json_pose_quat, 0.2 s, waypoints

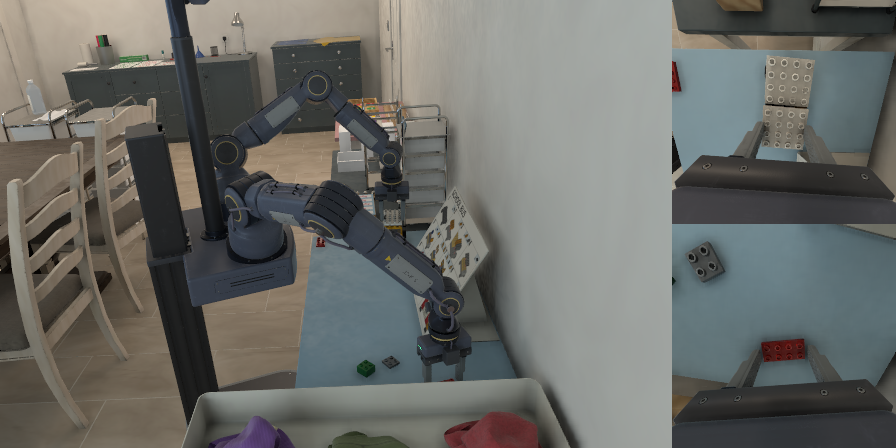R 380 -572 25, 0 0 -100, 100 -6 0, 66. L 558 101 124, 2 7 -100, 91 -40 -1, 57. Base. Camera -108 -1428 883, 26 87 -42, 94 -32 -7
{"right": {"position": [0.380, -0.572, 0.025], "rotation": [0.001, 0.727, 0.686, 0.001], "gripper": 0.066}, "left": {"position": [0.558, 0.101, 0.124], "rotation": [0.025, -0.837, -0.546, -0.027], "gripper": 0.057}, "base": [0.000, 0.000, 0.000]}

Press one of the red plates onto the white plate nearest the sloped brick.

{"right": {"position": [0.380, -0.572, 0.020], "rotation": [0.000, 0.731, 0.683, -0.002], "gripper": 0.045}, "left": {"position": [0.558, 0.101, 0.121], "rotation": [0.024, -0.840, -0.542, -0.028], "gripper": 0.046}, "base": [0.000, 0.000, 0.001]}
